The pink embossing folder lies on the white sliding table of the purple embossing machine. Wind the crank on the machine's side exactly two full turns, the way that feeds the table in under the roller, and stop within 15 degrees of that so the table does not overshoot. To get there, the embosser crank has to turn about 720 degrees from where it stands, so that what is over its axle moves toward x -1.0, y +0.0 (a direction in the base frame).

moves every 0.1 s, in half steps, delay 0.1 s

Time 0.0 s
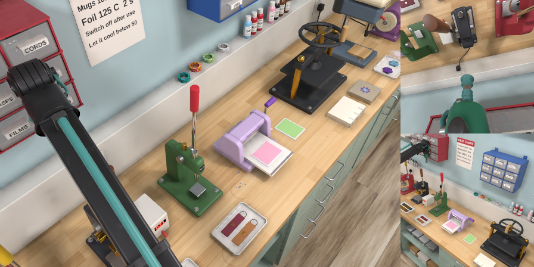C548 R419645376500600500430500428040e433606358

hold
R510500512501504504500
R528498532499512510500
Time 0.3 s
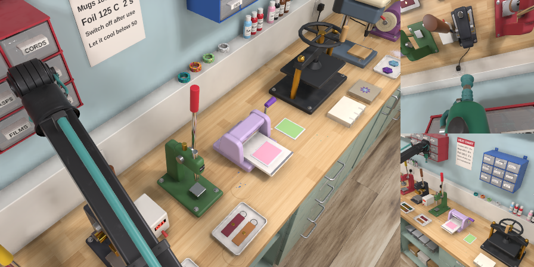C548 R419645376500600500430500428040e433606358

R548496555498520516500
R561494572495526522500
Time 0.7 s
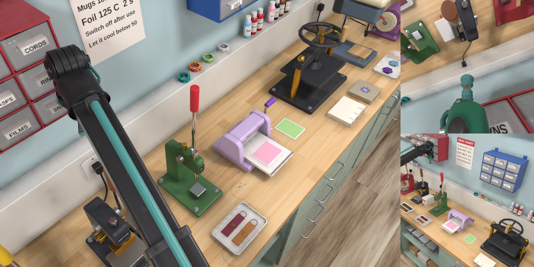C548 R430644389487599499421489440040e446606368

R575496585489530519500
R571496583486528519500
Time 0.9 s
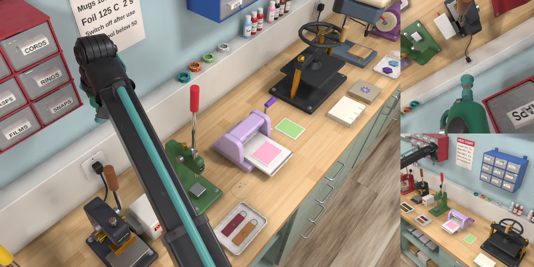C548 R436644396481598498417482448040e457606377

R574496583486528519500
R575498582485528517500
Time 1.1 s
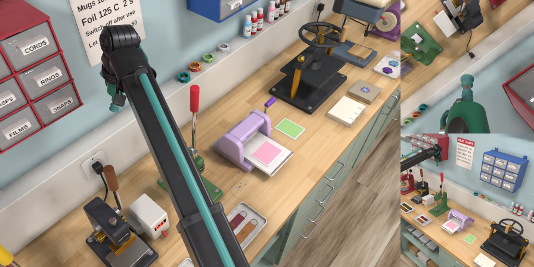C548 R445643407472596494413472460040e466606386

R576502580482528516500
R576506580482526516500
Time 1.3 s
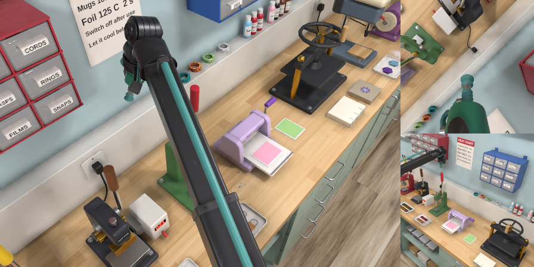C548 R452643414467594493411466469040e477607396

R577508578482526516500
R579510577482526516500
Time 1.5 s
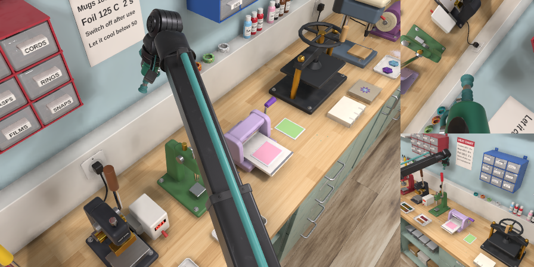C548 R462644424459590489411457483040e486608405

R582514575480526518500
R582518571482526516500
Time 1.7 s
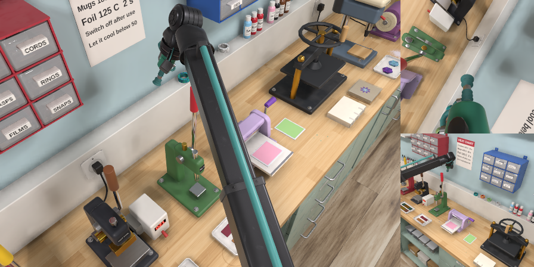C548 R470645433452587488413451495040e497611414

R586522570483528518500
R586524566483526518500
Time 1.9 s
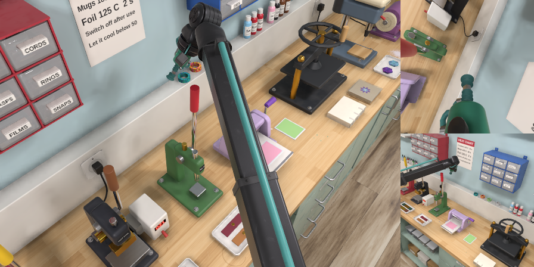C548 R477647438447584487415447504040e508614422

R585530561483526518500
R585536561483528518500
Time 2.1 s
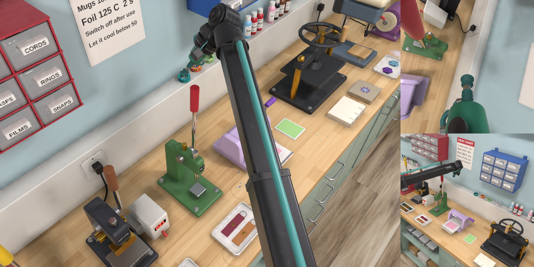C548 R488650447438578487421441518040e519618428

R585538557486528519500
R588542555486528519500
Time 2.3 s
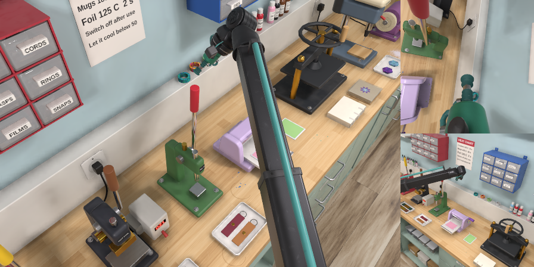C548 R498654454432573490428437530040e530624433

R588546550487528520500
R588550547487530520500
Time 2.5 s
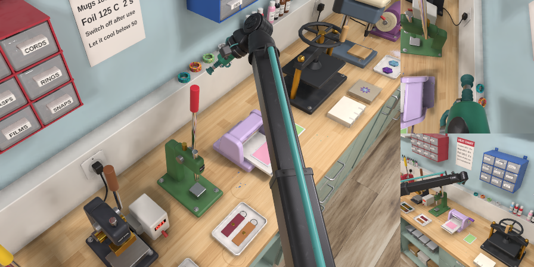C548 R505657458428569492434435538040e541630437

R586552544487530520500
R584552541489530519500
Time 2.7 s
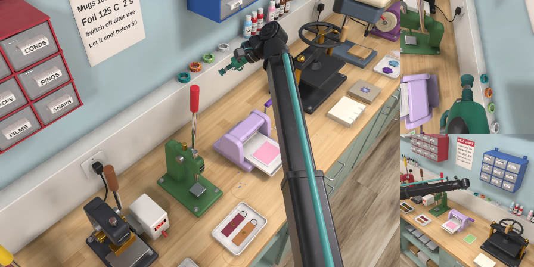C548 R517664465421561499447432550040e552638440

R583556539489530519500
R583560536489530519500
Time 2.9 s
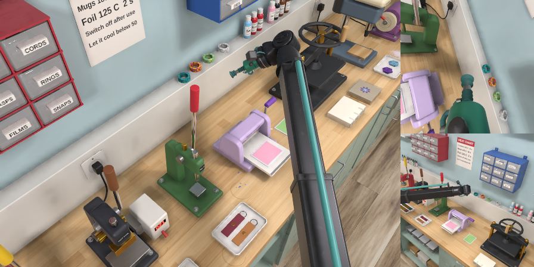C548 R525670469417555505458431558040e562645441

R583560536489532519500
R581560533489532519500
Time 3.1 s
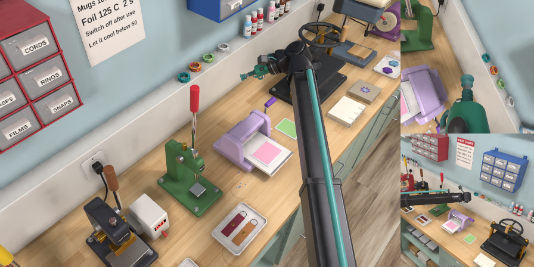C548 R534676473414549512470431566040e572654442

R581562533489532519500
R581564533490530518500
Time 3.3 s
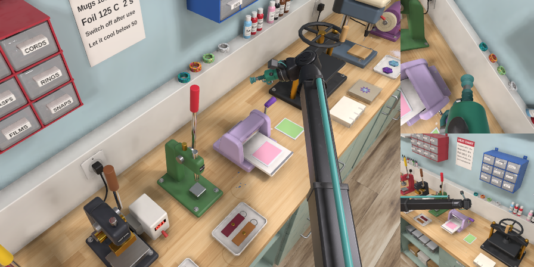C548 R543683476412544521483432572040e581662442

R582564535489530519500
R584564534489530519500
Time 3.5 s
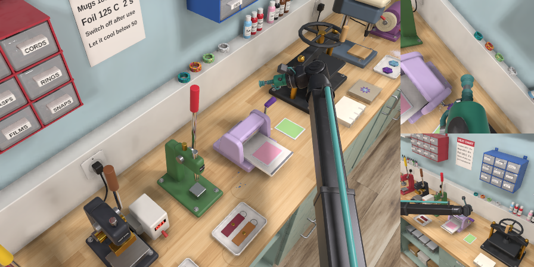C548 R552690480412539529496434575040e589671441

R578560532490528518500
R576556532489526517500
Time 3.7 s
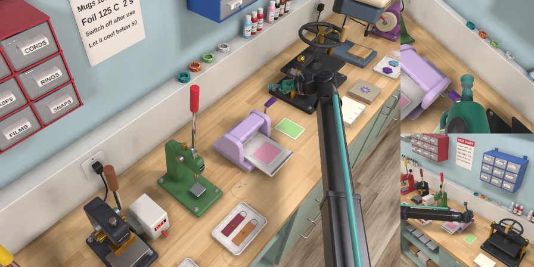C548 R561697484413534537509438578040e597679441

R562544529491522515500
R550534522493516512500
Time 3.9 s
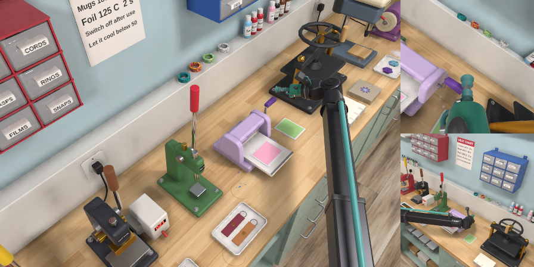C548 R569703487415530543520442579040e603686442

R528520513496508505500
R510510505498504501500
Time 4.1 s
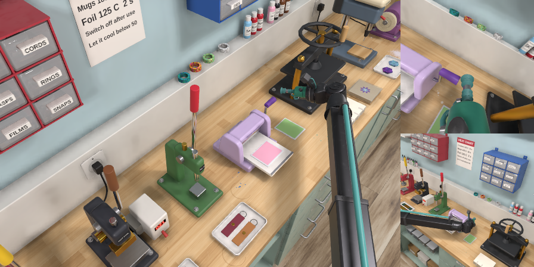C548 R574706489416528547526445579040e608691442

R503502501
hold
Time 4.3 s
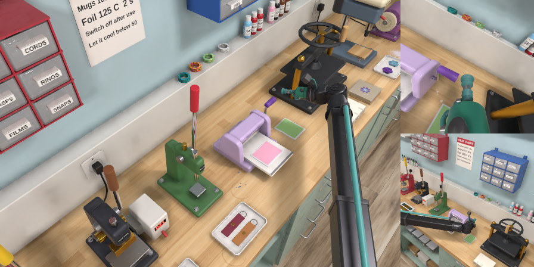C548 R574706490417528548527445579040e609692442

hold
R487506509
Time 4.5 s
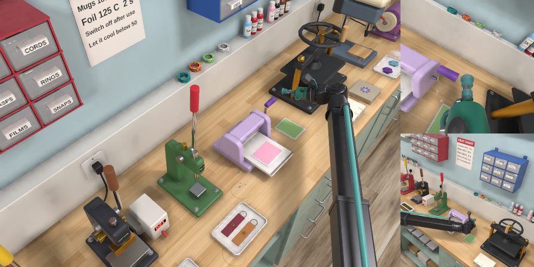C548 R574706490417528548527445579040e609692442

R466516522
R452526529500502500500
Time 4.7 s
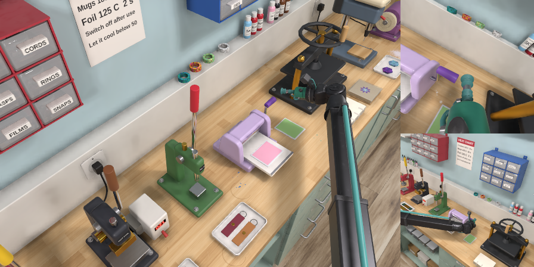C548 R572707491417528548527445579040e608693443

R448534527
R459534517
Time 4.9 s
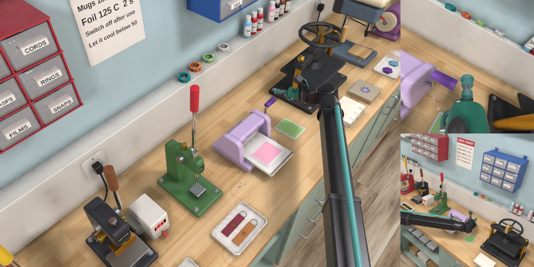C548 R568709493417528548527445579040e604695446

R472532509
R492518491500496500500
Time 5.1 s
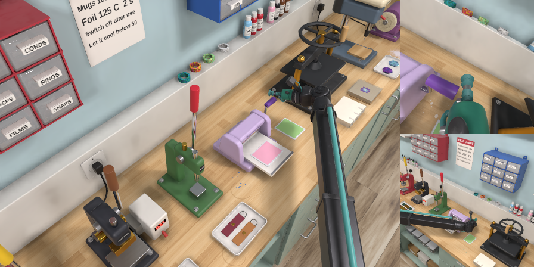C548 R563714496417528548528445579040e599699447

R512502471500488500500
R527496456498480497500
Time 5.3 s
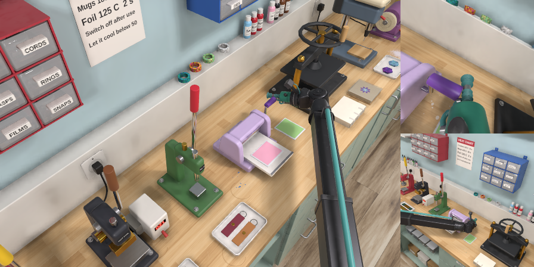C548 R563716494416528547526445579040e598701447

R527502449497476495500
R524512449497476492500
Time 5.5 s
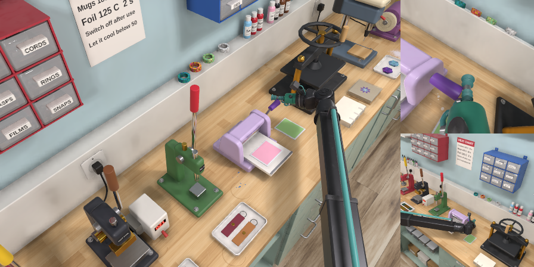C548 R566715490413529539519445582040e602700446

R523524459497480488500
R525532469496484486500
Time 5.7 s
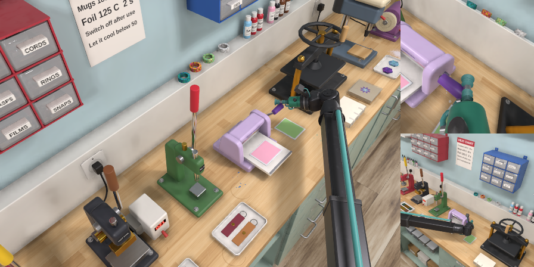C548 R569717484411532532510445583040e606700445

R526534474495486484500
R522538476495490484500
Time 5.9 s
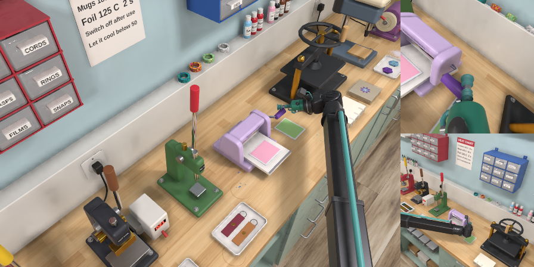C548 R571721481411537526503447585040e608701444

R518544481495492482500
R512550490495496482500
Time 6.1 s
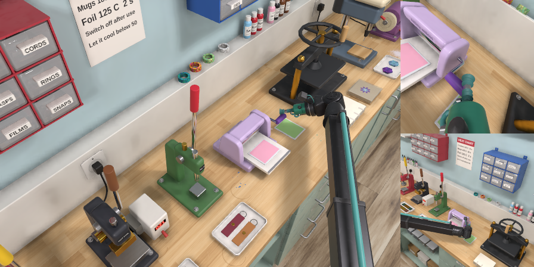C548 R573724479412542523498448585040e610702444

R507554496496498483500
R498556504496504486500
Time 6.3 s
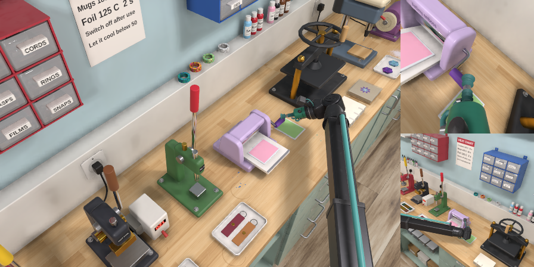C548 R574729478415548521493450586040e610704444

R490556511496508486500
R482552519497512488500
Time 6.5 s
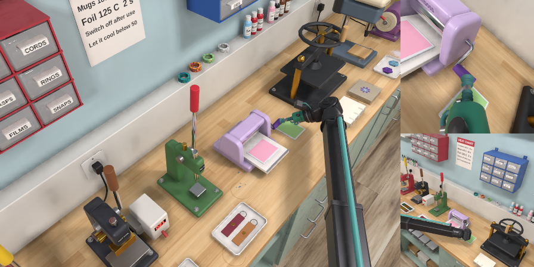C548 R574736479418554521491452587040e609708444

R478544524497514492500
R471534529498518494500
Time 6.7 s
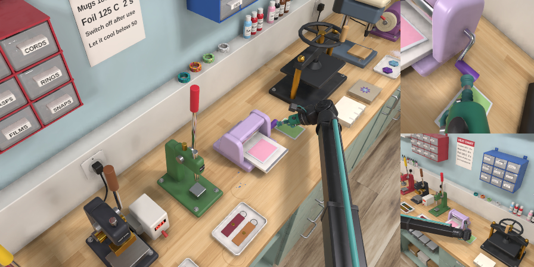C548 R572742481422557524493453588040e606711444

R468528531499520498500
R464518533501520502500
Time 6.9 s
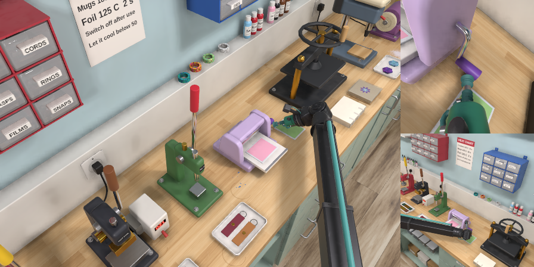C548 R569745484424559529498453588040e602714445

R460510538502522503500
R459496539503522505500
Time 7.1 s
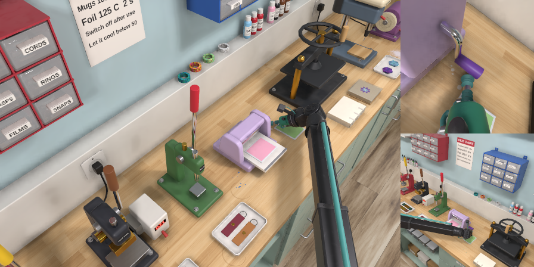C548 R566747487426558534504453588040e598716446

R460486538505522508500
R466472536508518512500
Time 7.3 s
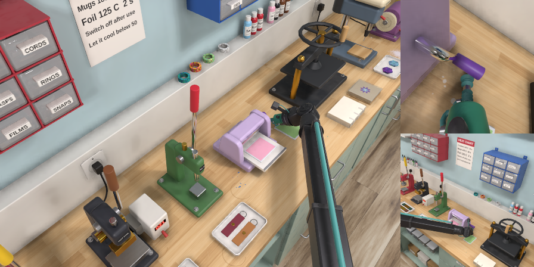C548 R562747491428556540512453587040e593717447

R470462531509516513500
R479454526509512513500
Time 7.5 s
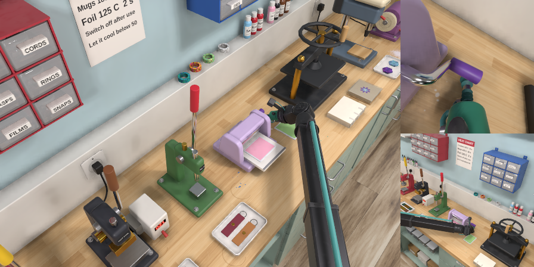C548 R557743496429551548521451584040e589716447

R490452518510508515500
R501450516512506514500
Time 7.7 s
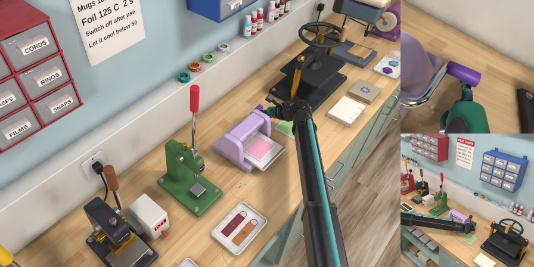C548 R555739498428547552526449582040e587714448

R509452511512504514500
R513452506510500512500
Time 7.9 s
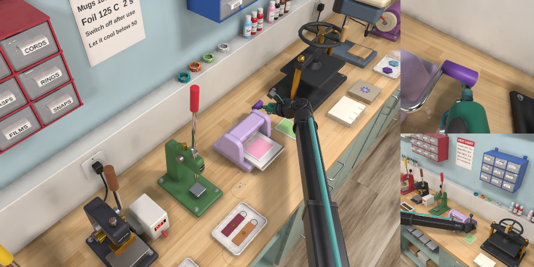C548 R555734499427541555531448580040e587712448

R517450501508498512500
R517448494507494510500
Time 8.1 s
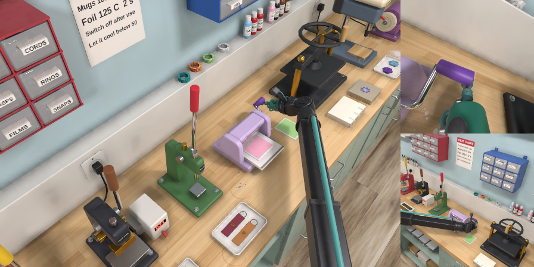C548 R557728500425534557534446577040e589710448

R521448484505488508500
R522454476504484507500
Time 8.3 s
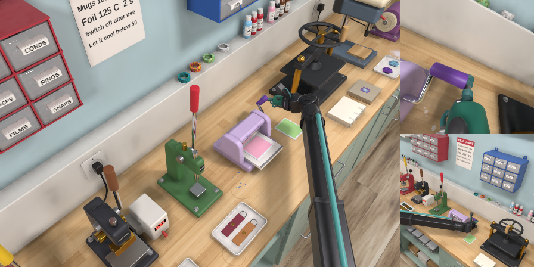C548 R559724500423531556534446577040e592707448

R524458468502480503500
R528470458500476500500
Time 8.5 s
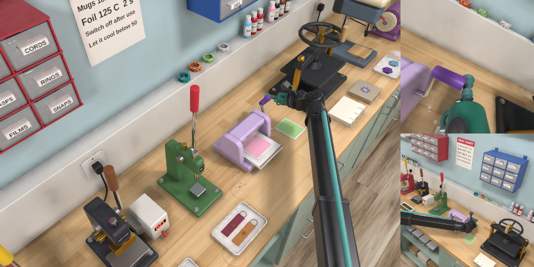C548 R561719497420528552531445578040e596704447

R527486449501474497500
R524502449498474494500
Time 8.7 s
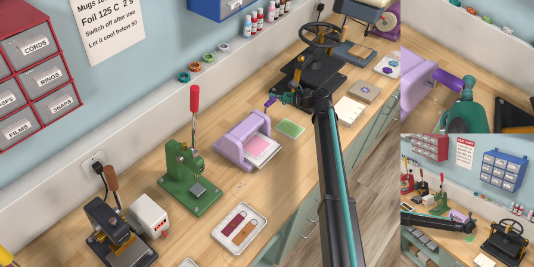C548 R565715492415528544523445580040e601700447

R519516449496476491500
R513524454495480489500
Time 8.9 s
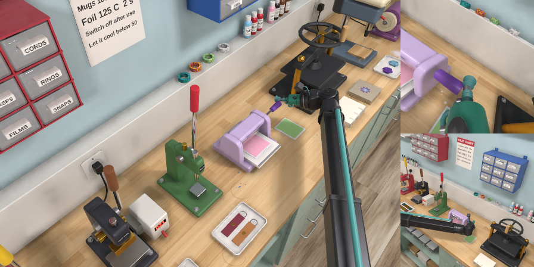C548 R569716488412531535514445582040e606700446

R513530461496484486500
R523538473495486484500
